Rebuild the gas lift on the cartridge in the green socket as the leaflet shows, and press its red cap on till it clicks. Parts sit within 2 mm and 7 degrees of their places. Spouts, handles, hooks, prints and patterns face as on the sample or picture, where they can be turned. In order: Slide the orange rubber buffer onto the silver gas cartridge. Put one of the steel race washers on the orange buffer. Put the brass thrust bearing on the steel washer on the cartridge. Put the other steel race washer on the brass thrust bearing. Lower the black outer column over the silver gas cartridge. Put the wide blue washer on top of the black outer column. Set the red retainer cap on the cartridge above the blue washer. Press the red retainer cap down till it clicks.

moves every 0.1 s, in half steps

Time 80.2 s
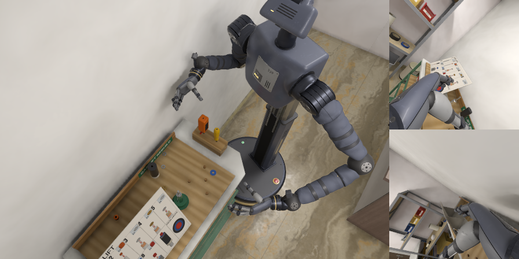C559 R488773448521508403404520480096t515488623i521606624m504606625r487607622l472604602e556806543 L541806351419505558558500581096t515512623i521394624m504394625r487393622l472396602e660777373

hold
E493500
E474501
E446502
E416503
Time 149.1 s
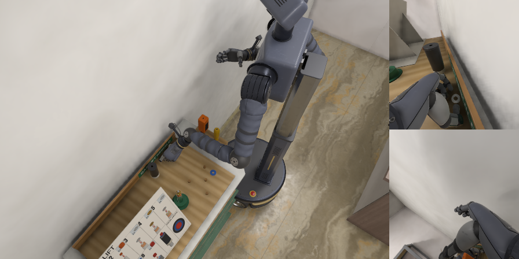C559 R539780516466472410409485539096t515488623i521606624m504606625r487607622l472604602e654794530 L452871430458587526553500585021t516479606i517428607m506456574r490460566l479461560e545803392

L500512500t501495500i500505500
L500504500i500505500
Lt500497500i501505500
Li501505500
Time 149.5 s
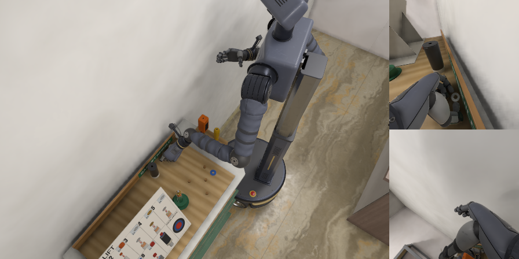C559 R540780516466472410409485539096t515488623i521606624m504606625r487607622l472604602e654794530 L452871430458587526553500585014t518474606i518435608m506456574r490460566l479461560e545803393

Lt500497500i501505500
Lt500496500i500505500
Lt500496500i500505500
Lt499496500i500505500
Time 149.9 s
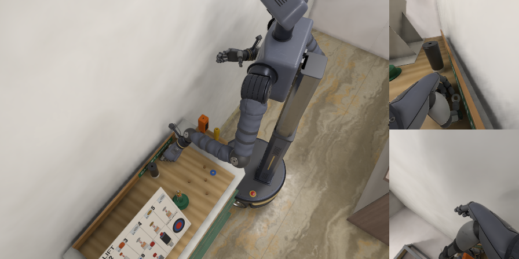C559 R539780516466472410409485539096t515488623i521606624m504606625r487607622l472604602e654794530 L452871430458587526553500585009t518472607i518439608m506456574r490460566l479461560e545803393

Lt499499499i500501499
Lt500497498i501503498m500500498r500500499l500500499
Lt500494497i501505497m500500497r500500497l501500497
L501492498i501506497m500500497
L499480497m500500497r500500497l501500497
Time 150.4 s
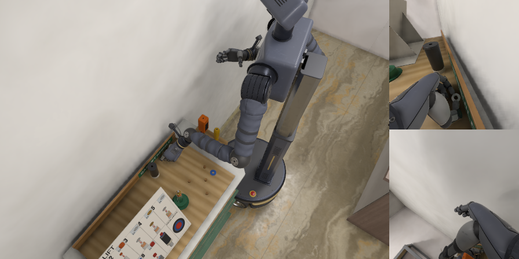C559 R539780516466472410409485539096t515488623i521606624m504606625r487607622l472604602e654794530 L452871430458587526553500585008t518471607i518438608m506456571r490460563l479461557e546803392

L499462497t499498498i501505497m500500497r500500497
L503446493500498500500t500500498i501504498m500500497r500500497l500500498e501484472
L511430479502492501500m500500497l500500498e506478464
L519418460500484500500t500499499r500499498l500499498e514476460
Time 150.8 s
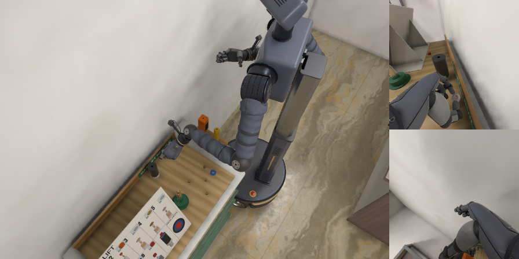C559 R539780516466472410409485539096t515488623i521606624m504606625r487607622l472604602e654794530 L453857427457587525550500587009t518472606i518439608m506456567r490460560l479460554e546800387

L527420444500476500500e523478464
L533430436500468500500t499498499m500500499e527482472
L534444432500464500500t500497498i501505497m500499498r499499499l500499499
L532454431500462500500t500496498i501506497r499499498
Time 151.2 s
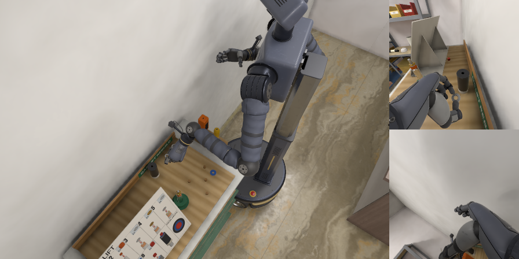C559 R539780516466472410409485539096t515488623i521606624m504606625r487607622l472604602e654794530 L460843412452587514528500596009t518471607i518438608m506456565r490459558l479459553e552795380

L532462433500462500500m500499498l500499498
L531466435498460499500t500496497i501507496m500500498r500499498
L532468433498460499500e516498498
L532468433500462500500m500500499r500499499e516494493
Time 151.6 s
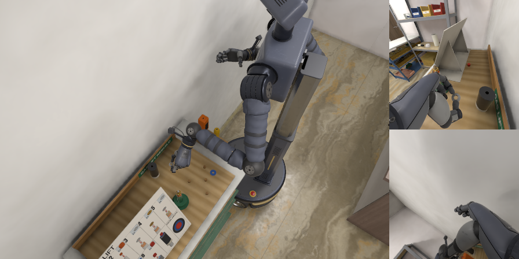C559 R539780516466472410409485539096t515488623i521606624m504606625r487607622l472604602e654794530 L467835397450587499499500600009t518470607i518438608m506455563r490458556l478458551e557795379

L534470427500462500500r500499499e519494495
L536470422498462499500e523494496
L539468415498466499500e528490490
L540468413500472500500e535484484
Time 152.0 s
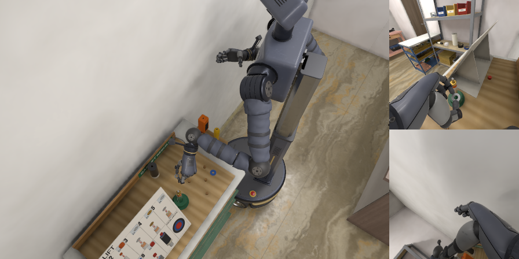C559 R539780516466472410409485539096t515488623i521606624m504606625r487607622l472604602e654794529 L475828379452587487473500596009t518470607i518438608m506455563r490457556l478458551e563793378

L537474420500480500500t499497498i501506497e537480483
L530486432498488499500t499499499i501505498e537478485
L520504456t499500499i501504498m500500501r500500501l500500501
L511516479m500501502r500501502l500501502
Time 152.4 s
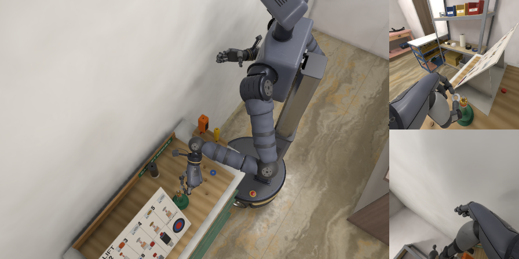C559 R539780516466472410409485539096t515488623i521606624m504606625r487607622l472604602e654794529 L481827366454587483466500594009t518471607i518439608m506455564r490457556l478458552e570789375

L503512493m500501503r500501503
hold
hold
hold
L489502495
